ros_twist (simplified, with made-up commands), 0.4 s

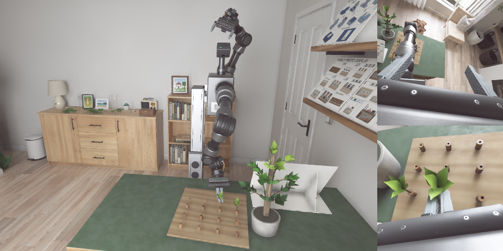R 59 -667 879, 13 -71 -69, -98 -18 0, 5. L 29 -177 1753, -32 -74 -59, -93 13 35, 110. Base. Camera -5 -1763 1627, -10 95 -29, 99 10 1

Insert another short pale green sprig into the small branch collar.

right_twist: {linear: {x: 0.036, y: -0.050, z: 0.214}, angular: {x: 0.18, y: -0.36, z: -0.29}}
right_gripper: {position: 0.000}
left_twist: {linear: {x: 0.000, y: 0.000, z: 0.000}, angular: {x: 0.00, y: 0.00, z: 0.00}}
left_gripper: {position: 0.110}
cmd_vel: {linear: {x: 0.000, y: 0.000}, angular: {z: 0.000}}
